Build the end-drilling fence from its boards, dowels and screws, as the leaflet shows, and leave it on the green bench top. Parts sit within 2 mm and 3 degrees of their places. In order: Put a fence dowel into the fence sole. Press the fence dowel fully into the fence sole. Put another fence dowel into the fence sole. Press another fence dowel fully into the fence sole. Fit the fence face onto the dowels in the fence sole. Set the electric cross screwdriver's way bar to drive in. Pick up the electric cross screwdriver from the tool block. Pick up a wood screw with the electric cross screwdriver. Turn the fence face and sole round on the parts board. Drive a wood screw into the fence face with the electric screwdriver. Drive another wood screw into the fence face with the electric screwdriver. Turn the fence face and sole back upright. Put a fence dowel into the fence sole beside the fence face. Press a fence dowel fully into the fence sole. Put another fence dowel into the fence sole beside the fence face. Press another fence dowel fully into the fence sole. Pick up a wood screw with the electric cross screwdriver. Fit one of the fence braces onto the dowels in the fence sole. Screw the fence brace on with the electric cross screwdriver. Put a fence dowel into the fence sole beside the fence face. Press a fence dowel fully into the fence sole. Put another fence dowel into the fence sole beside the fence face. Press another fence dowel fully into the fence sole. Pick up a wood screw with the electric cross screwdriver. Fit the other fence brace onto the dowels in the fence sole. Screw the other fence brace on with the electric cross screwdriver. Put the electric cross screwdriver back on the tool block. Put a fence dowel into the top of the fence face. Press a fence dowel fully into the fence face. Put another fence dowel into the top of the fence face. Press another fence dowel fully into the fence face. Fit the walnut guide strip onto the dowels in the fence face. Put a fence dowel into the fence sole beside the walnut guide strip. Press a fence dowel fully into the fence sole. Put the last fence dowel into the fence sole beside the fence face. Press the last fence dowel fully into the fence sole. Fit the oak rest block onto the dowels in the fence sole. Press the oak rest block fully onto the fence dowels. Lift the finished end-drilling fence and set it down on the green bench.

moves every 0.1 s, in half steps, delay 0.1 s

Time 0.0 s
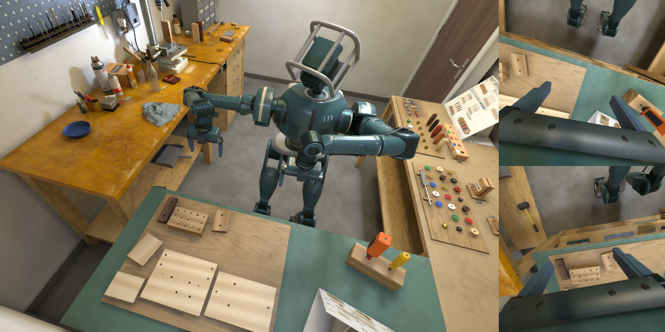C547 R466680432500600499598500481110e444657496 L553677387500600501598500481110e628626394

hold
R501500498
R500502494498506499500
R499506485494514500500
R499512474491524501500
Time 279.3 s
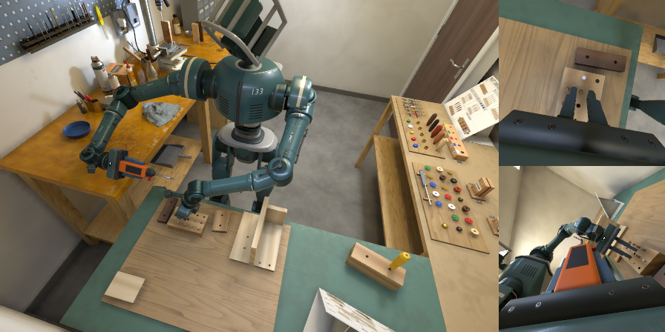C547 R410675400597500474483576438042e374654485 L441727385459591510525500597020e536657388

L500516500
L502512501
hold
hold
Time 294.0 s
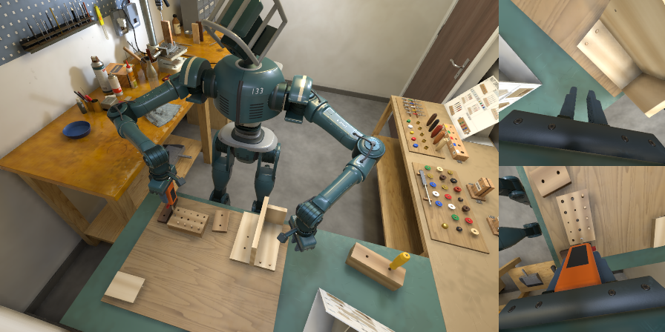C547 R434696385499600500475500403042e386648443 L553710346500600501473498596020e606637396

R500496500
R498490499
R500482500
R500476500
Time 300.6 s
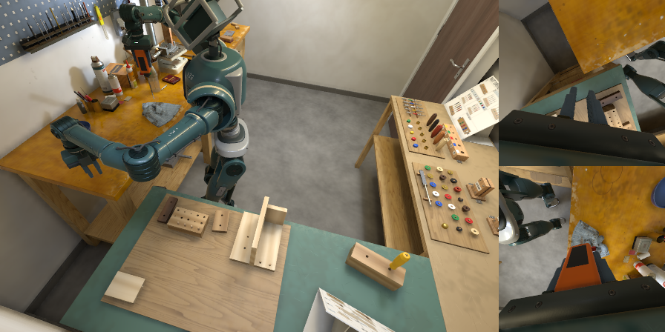C547 R386638529500600501400501491042e406606596 L365683401502600501581498558020e434628365

hold
hold
hold
hold
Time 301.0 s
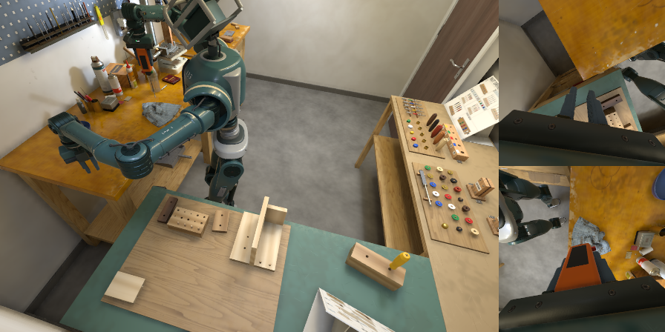C547 R387638531500600501400501493042e409606599 L362683404501600501583498556020e428628368

hold
hold
hold
hold
R500502500 L500504500
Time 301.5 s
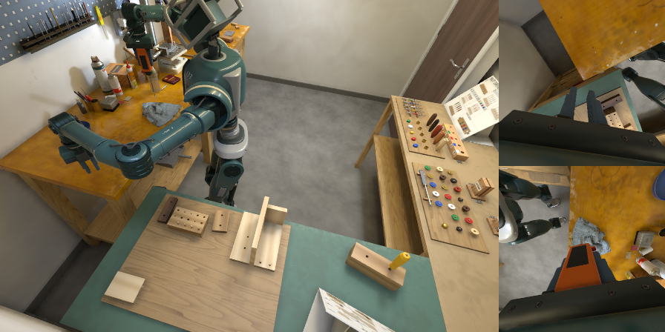C547 R387638531500600501400500493042e409606599 L362683404501600501583498556020e428628367

R500514500e500514500 L500516500e500516500
R500530500e500530500 L500532500e500532500
R500542500e500542500 L500544500e500542500
R500548500e500546500 L500550500e500544500
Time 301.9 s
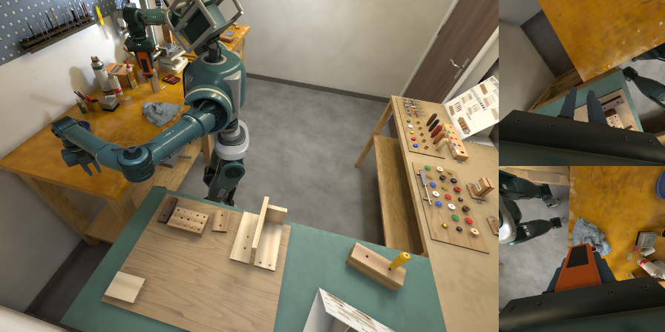C547 R387643531500600501400500493042e409609599 L362688404501600501583498556020e428631368

R500546500e500546500 L500548500e500546500
R500544500e500544500 L500546500e500546500
R501540498e500542500 L500542500e500542500
R503540499e500542500 L500540500e500542500
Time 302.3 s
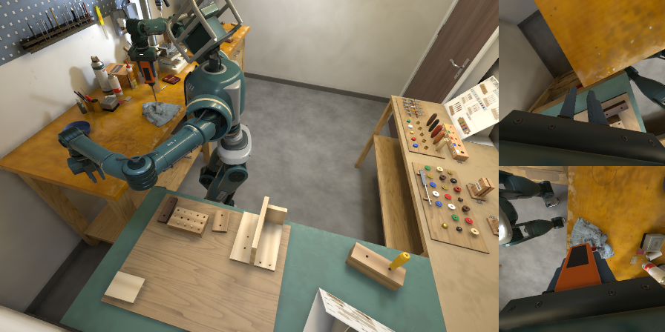C547 R387653531500600501400501493042e409619599 L362698404501600501583498556020e428641368

R500538500e500540500 L500540500e500542500
R500530500e501536498 L500532500e500538500
R500516500e501524498 L500518500e500526500
hold
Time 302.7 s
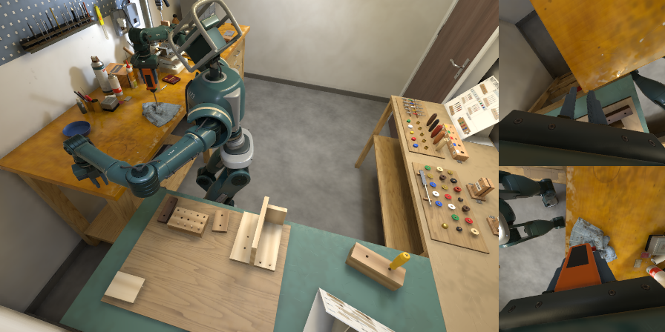C547 R387661531500600501400501493042e409628599 L362706404501600501583498556020e428650368

hold
hold
hold
R501498503 L503502497500500500540
R501492513 L510504480499496497540
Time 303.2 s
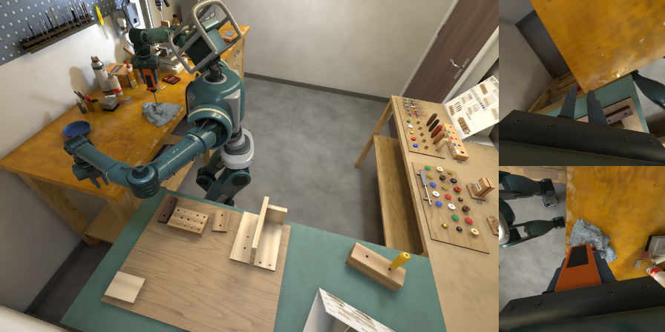C547 R387661531500600501400500493042e409629599 L362706404501600501583498556020e428651368

R504486529e523496519 L517506460497490497540
R506484552e542494535 L530508432494482493540
R509484572e551506545 L539510408493478491540
R511488583e554522550 L544514395492476488540
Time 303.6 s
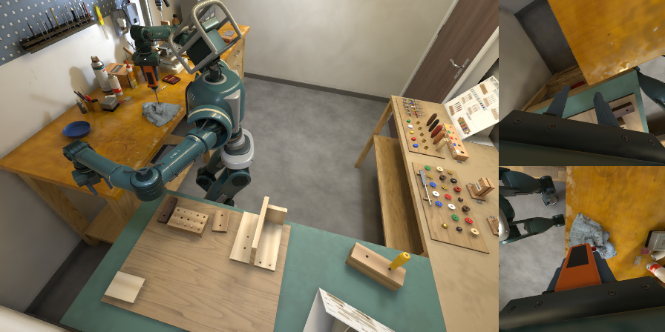C547 R387659538500600501400500493042e414629603 L366707395504600499578498562051e432652365

R510496587e554530548 L547518394492474488540
R509504585e556532545 L546520396492474488537
R511510579 L546524396492474488500
R507512560 L543528397491474490500
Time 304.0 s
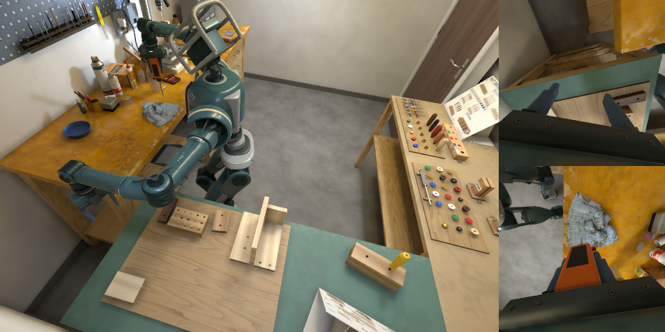C547 R390658556500600500400500493042e426634614 L375710373513599494565496576087e442653361

R504512540 L543532397491476490500
R502508518 L545534397492476488500
L545538399492476488500
L542540400491476490500
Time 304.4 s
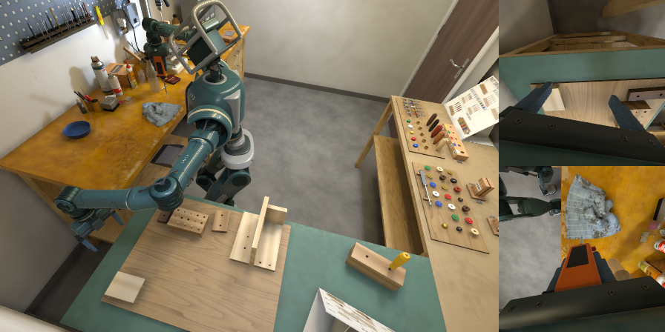C547 R391661565500600501400500493042e433639618 L385717350523597492549496587106e447655359

L541544402491476490500
L542544407491476490500
L538542412491478490500e468512511
L529534430494484493500
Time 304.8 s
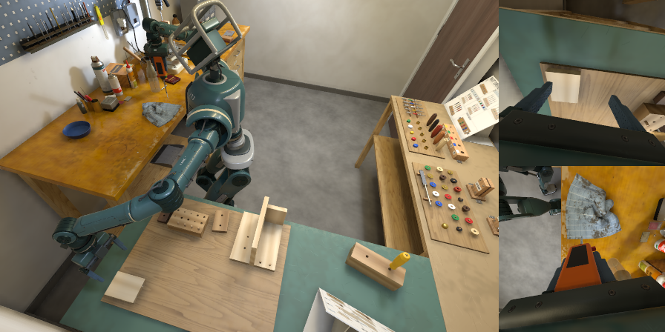C547 R391661565500600501400500493042e433639618 L394726329532594491532498595106e445658359

L518522453495490496500
L509512478496494499500
hold
L500500500
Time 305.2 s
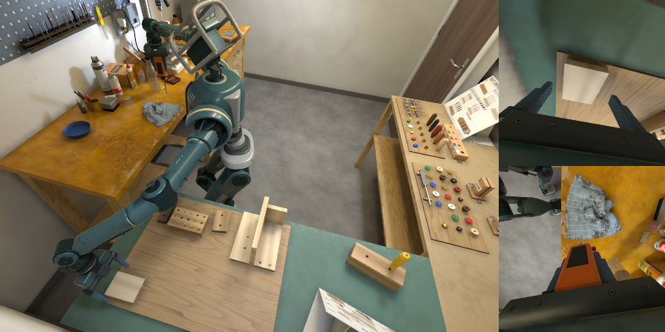C547 R391661565500600501400500493042e433639618 L398732318536593491523501597106e440660362

hold
hold
hold
hold
L499512502
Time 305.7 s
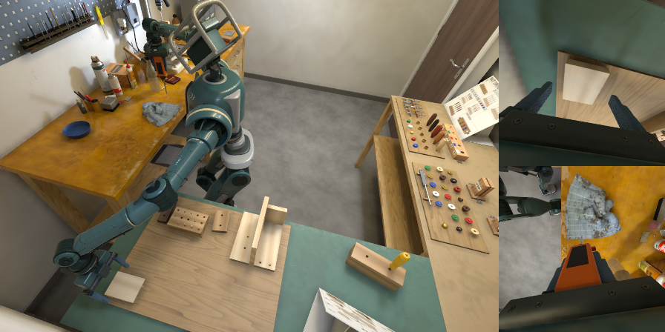C547 R391661565500600501400500493042e433639618 L398731318536593490523501597106e440660362

L499524502502500501500
L497538501
L498544499
L500536500
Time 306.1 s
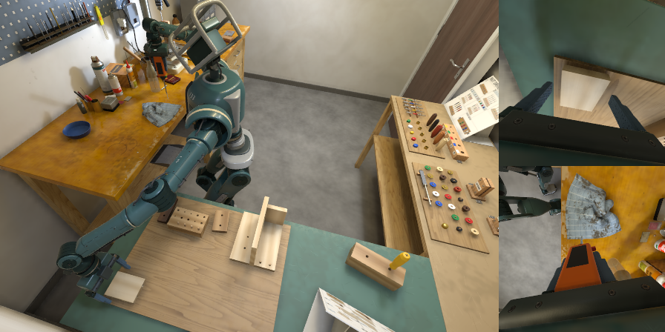C547 R391661565500600501400500493042e433639618 L398737318536593491523500597106e438662363

L500522500
L500510500
hold
hold
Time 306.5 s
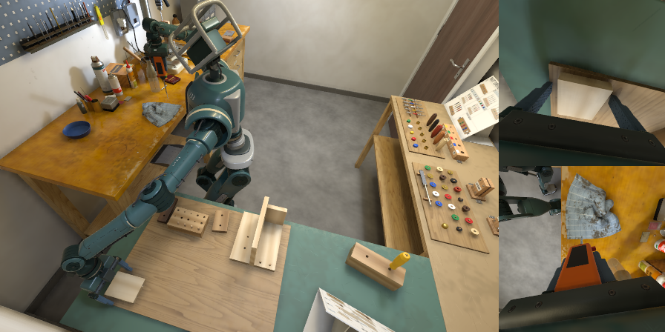C547 R391661565500600501400500493042e433639618 L398742318536593491523500597106e436665364

hold
L500500500500500500460
L500500500500500500460
L500500500500500500460
L500500500500500500460
L500500500500500500460
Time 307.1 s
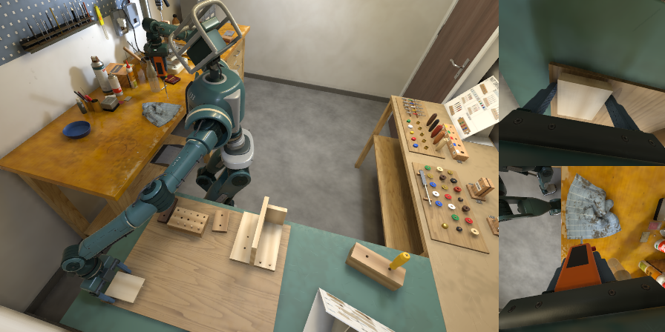C547 R391661565500600501400500493042e433639618 L398742318536593491523500597086e436665364

L500500500500500500490
L500500500500500500490
L500500500500500500490
hold
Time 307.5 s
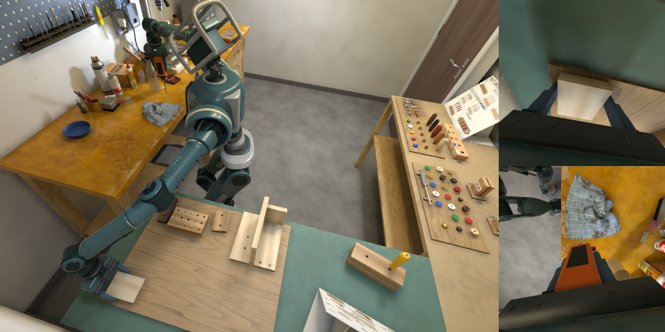C547 R391661565500600501400500493042e433639618 L398742318536593491523500597081e436665364

hold
hold
hold
L502482501
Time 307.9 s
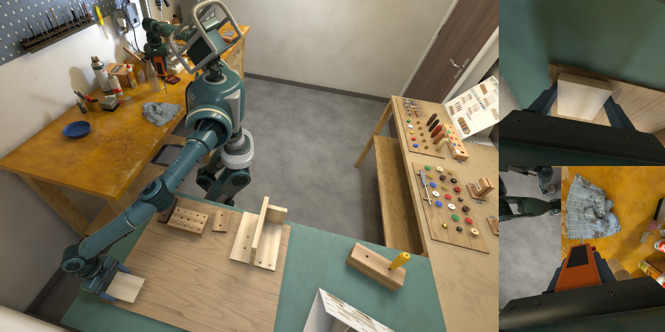C547 R391661565500600501400500493042e433639618 L398742318536593491523500597081e436665364

L502466501
L501458498
L500460500
L500476500
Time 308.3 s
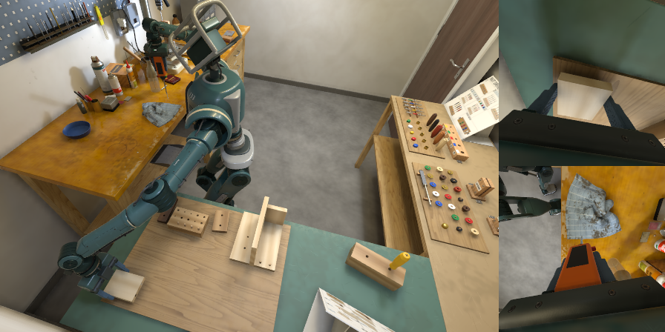C547 R391661565500600501400500493042e433639618 L398736318536593491523500597081e438662362

hold
hold
L500500500
hold
hold
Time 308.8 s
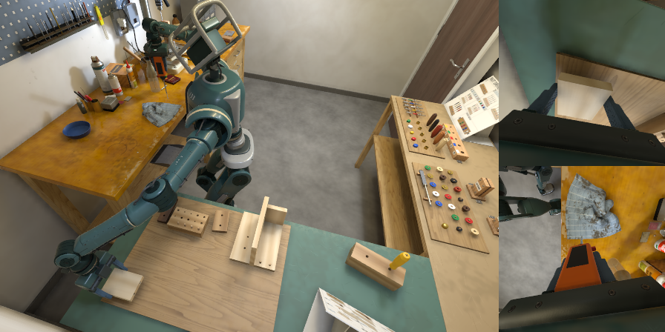C547 R391661565500600501400500493042e433639618 L398733318536593491523500597081e439661362

B498501504
B493504515
B486508531
B479511547
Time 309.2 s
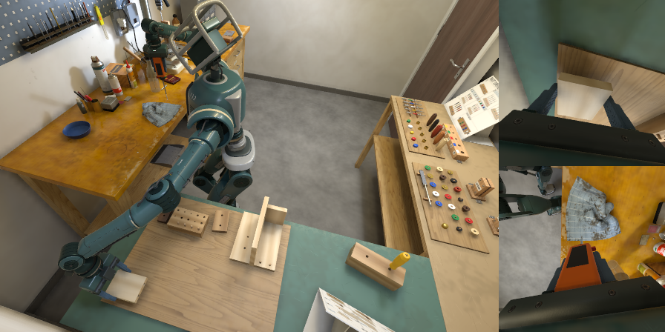C547 R390661562501600501400501491042e432639617 L405733315536593492520500598081e443661361

B473514559
B470515566
B469516569
B469515568
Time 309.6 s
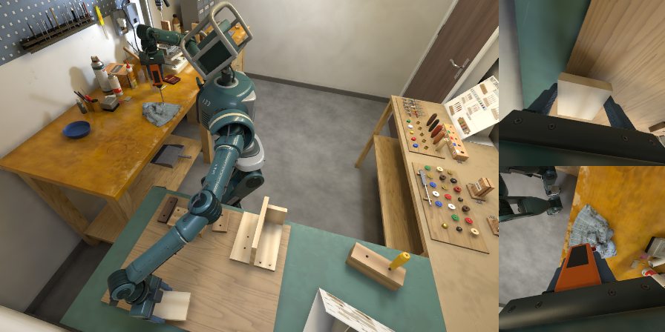C547 R392661540500600501404501473042e423639603 L450733300537593499502500600081e476661352

B471514562
L499498502 B476512552
B483509539
B491505523
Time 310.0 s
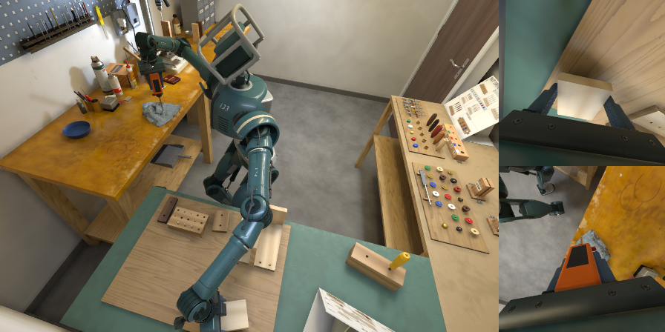C547 R397661520500600501410500456042e416639586 L497733293536593505485500599081e515661349

hold
hold
hold
hold
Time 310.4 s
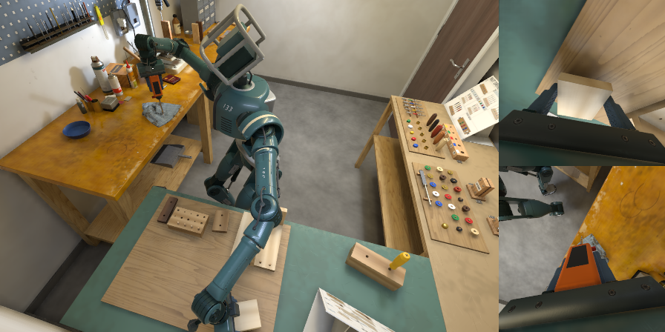C547 R397661517500600501411500454042e414639582 L502733293536593506483500598081e523661350

hold
L481494510503504510500
L457488522505510521500
L431480536508516535500
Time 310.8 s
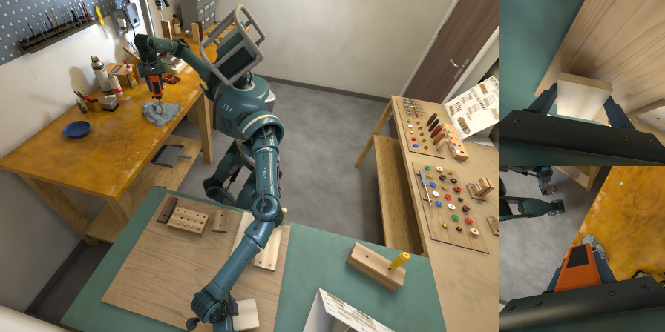C547 R397661517500600501411500454042e414639582 L499732295532595507485498599081e524660350

L411476548513520545500
L398472555515522551500
L394472558514524552500
L394474560515524555500
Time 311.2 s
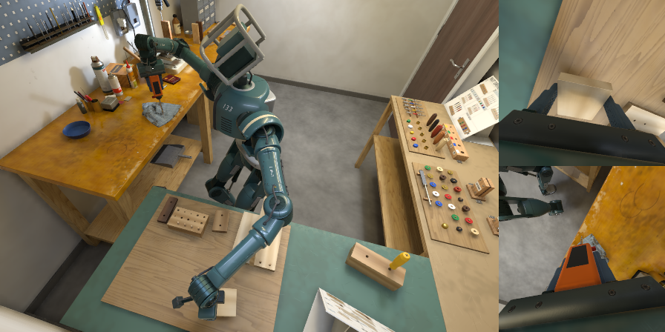C547 R397661517500600501411500454042e414639582 L480727305501599513502487599081e531658350

L394476560515524555500
L394478560515524555500
L394480560515524555500
L394484560515524555500
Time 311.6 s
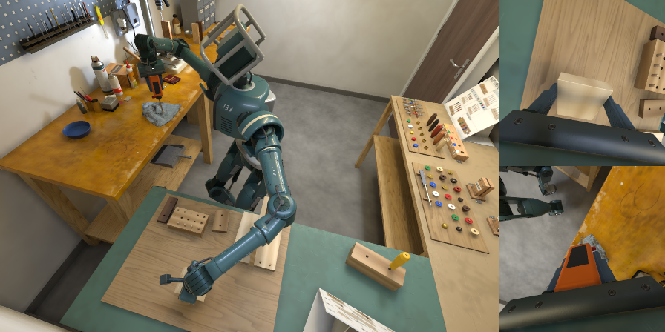C547 R397661517500600501411500454042e414639582 L458722318466590527526482595081e534659351

L396486561514524554500
L397490562514524554500
L399492562515524555500e451534499
L403494559514524554500
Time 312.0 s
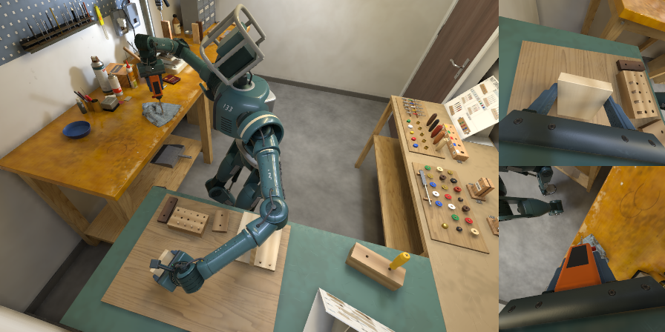C547 R397661517500600501411500454042e414639582 L436719332440567544549487586081e529664350

L409498555512522552500
L432510545511518538500
L454520530507512526500
L477524515503506514500
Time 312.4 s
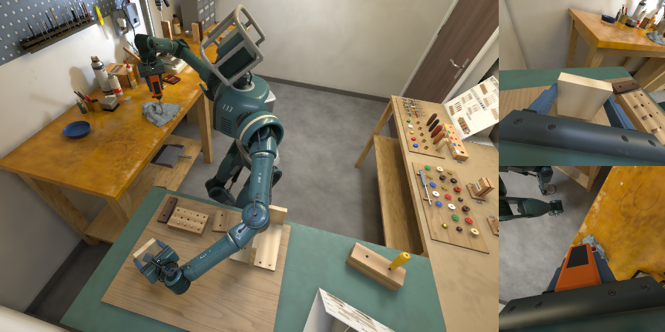C547 R397661517500600501411500454042e414639582 L418720343430541559564498577081e516674352

L493524506
L500518500
L500510500
L500510500
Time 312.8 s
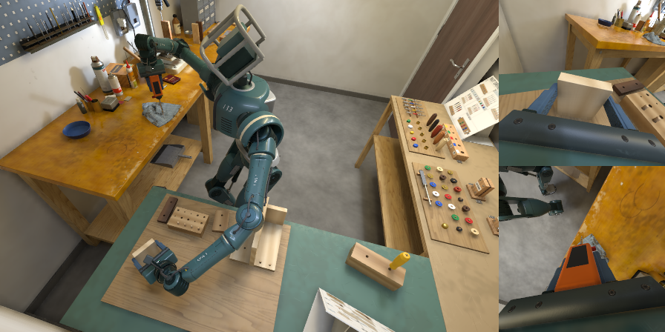C547 R397661517500600501411500454042e414639582 L417724344430537561565500576081e511678354

hold
hold
L500508500498500499522
L498506499
L501502498
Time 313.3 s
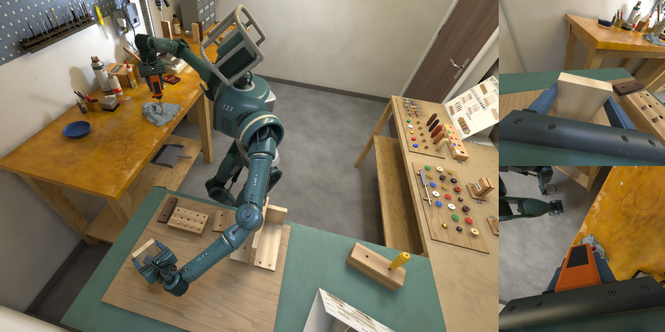C547 R397661517500600501411500454042e414639582 L417724344430537561565499576081e511678354

L507492494
L519486484
L528484476
L526486476
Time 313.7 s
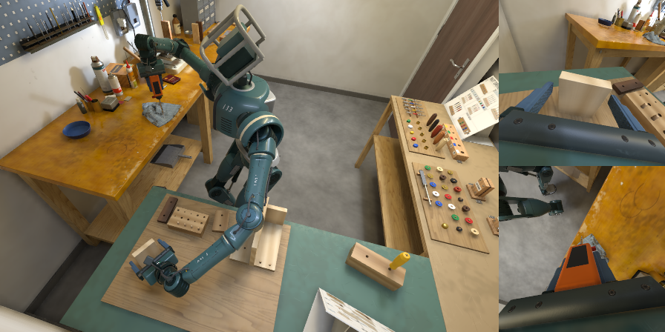C547 R397661517500600501411500454042e414639582 L418723342430537561565500576103e512678354

L522488481
L512492490
hold
hold
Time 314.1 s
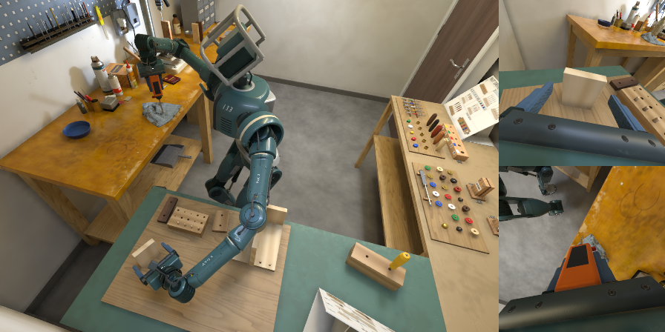C547 R397661517500600501411500454042e414639582 L423721338430537560565500576103e514676353

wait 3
L499502502
hold
L500502500
hold
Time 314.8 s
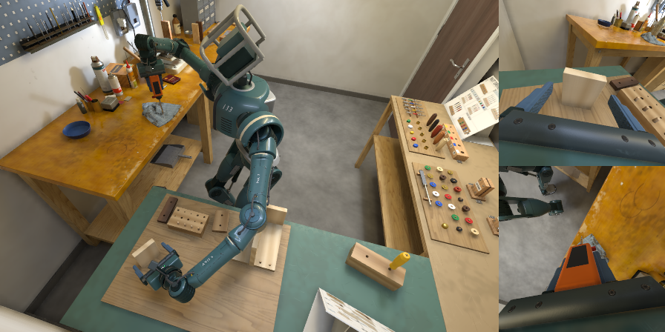C547 R397661517500600501411500454042e414639582 L423721338430537560565500576103e514676353

hold
L501484503494502500460
L500466506485506499460
L503450510473514498460
L503446514463520497460
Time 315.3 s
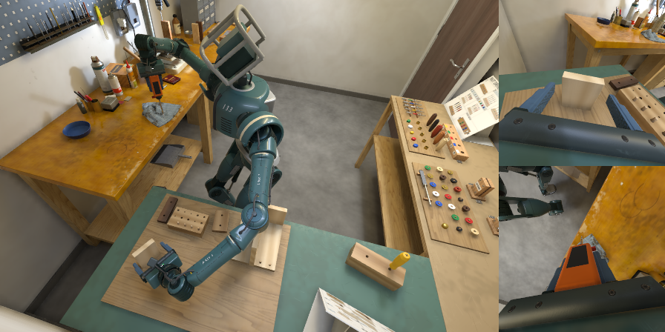C547 R397661517500600501411500454042e414639582 L423718339431541560567503574092e516674352

L506454517455524496461
L506466517450526496500
L505474515448528495500
L505480515450528496500
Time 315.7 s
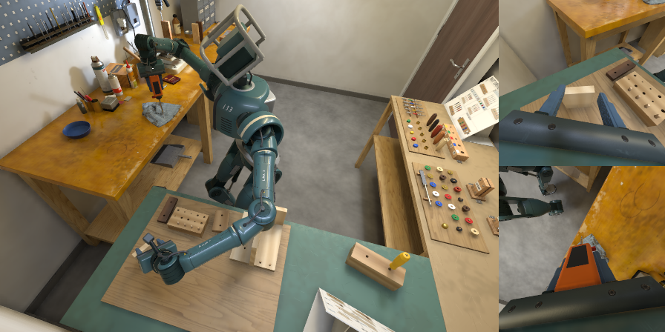C547 R397661517500600501411500454042e414639582 L423708342442561554578524558056e520665350

L506484513450526496500
L504488512450526496500e505468498
L503492514450528496500e501472498
L504494512448528495500
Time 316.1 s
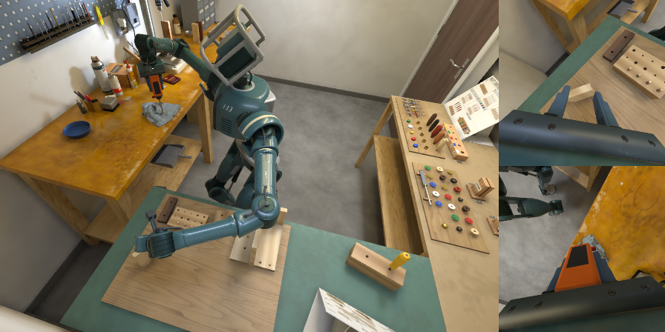C547 R397661517500600501411500454042e414639582 L424704345453580538588538529044e521659350

L503496510448526495500
L503496510450526496500
L502500511450526496500
L500502511450526496500
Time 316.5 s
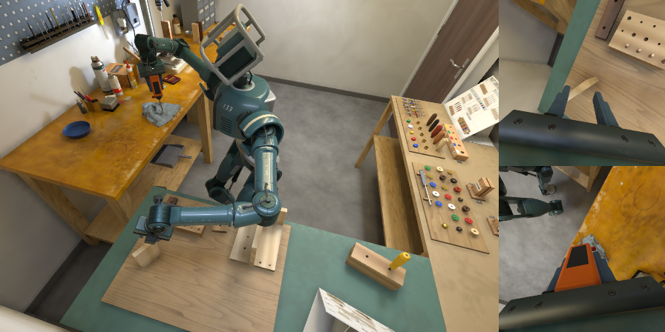C547 R397661517500600501411500454042e414639582 L425703348461591513592540494044e521655349

L500504511449526493500
L500504511448526495500
L500508511450526496500
L500514511450528496500
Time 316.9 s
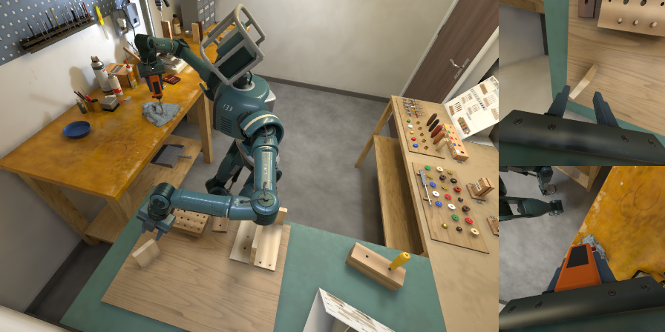C547 R397661517500600501411500454042e414639582 L425704350464592485588529463044e520654349

L498524510451526494500
L498532510453524495500
L499534508465518497500
L498528506477512500500
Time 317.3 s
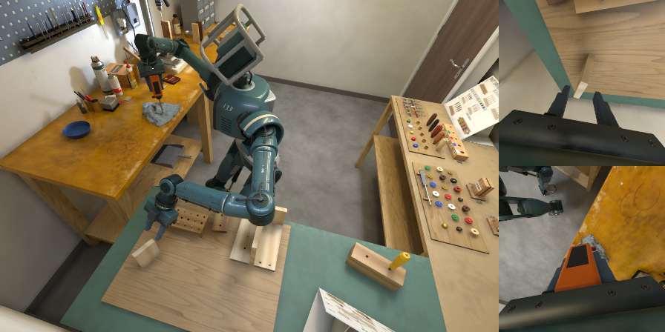C547 R397661517500600501411500454042e414639582 L425709353461583460579508440044e517656350

L499516502
L500506500496502499500
hold
hold
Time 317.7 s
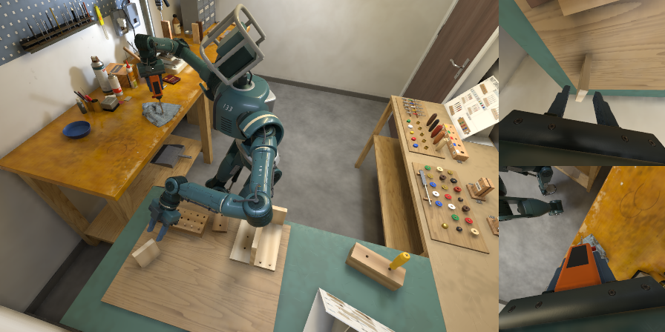C547 R397661517500600501411500454042e414639582 L425713354459579454576501435044e516657350

hold
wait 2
L498508495
L494516487
L489526479502502501500
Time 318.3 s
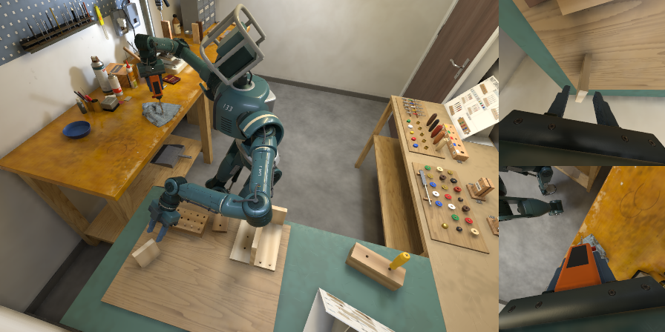C547 R397661517500600501411500454042e414639582 L425714353459579454576501435044e516658350

L485532473e496504500
L481538471e487506501
L479542471e487510501
L478544473
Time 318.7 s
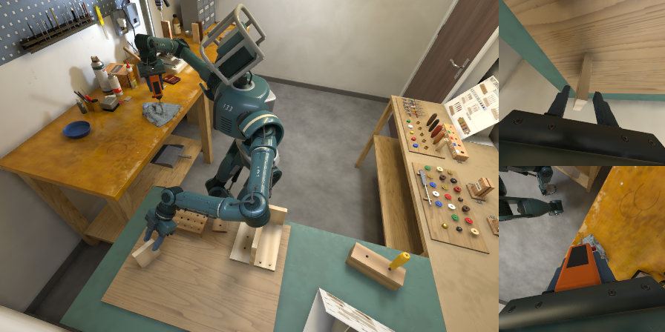C547 R397661517500600501411500454042e414639582 L421721347459579455575501434044e514659350

L479542475
L481540476
L482534480
L486524486
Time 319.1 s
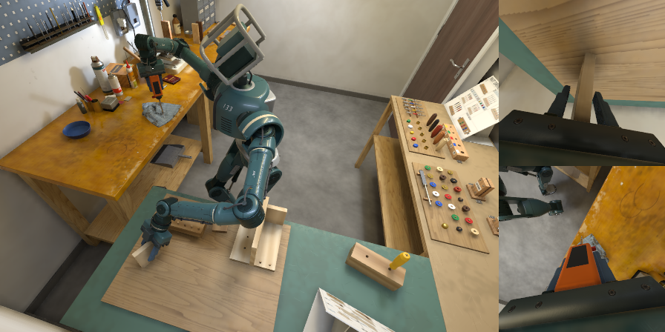C547 R397661517500600501411500454042e414639582 L416730342459579455575501434044e509662351

L492514493
hold
hold
hold
L501506498500500500460
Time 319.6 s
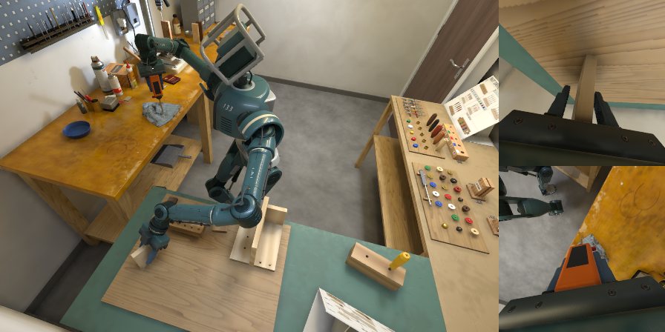C547 R397661517500600501411500454042e414639582 L415732341459579455575501434044e507664351

L501506498500500500460
L501506496500500500460
hold
hold
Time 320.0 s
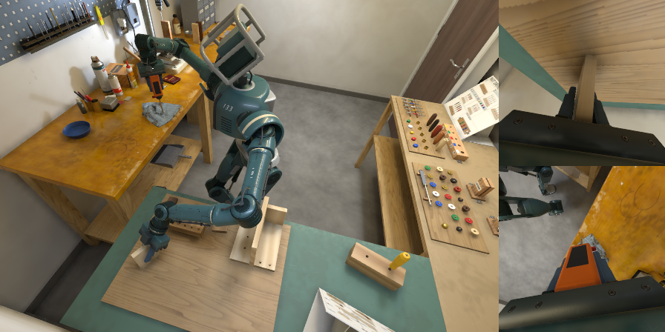C547 R397661517500600501411500454042e414639582 L415732341458579455575501434019e507664351

hold
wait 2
L501498498
L501484498
L501460498
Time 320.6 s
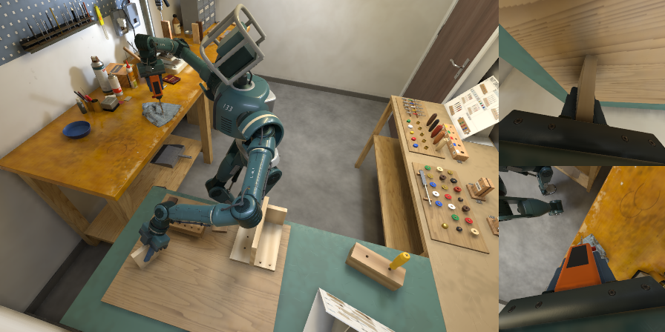C547 R397661517500600501411500454042e414639582 L415732340459579455575501434018e507664351

L500438500
L500420500
L500410500
L500404500
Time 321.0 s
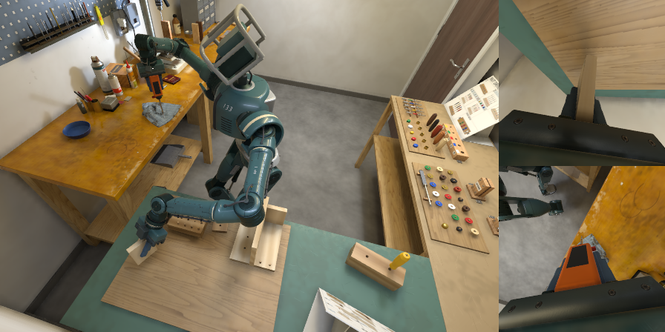C547 R397661517500600501411500454042e414639582 L415715340458579455575501434018e510658350

L502406501
L500426500
L500450500
L500476500
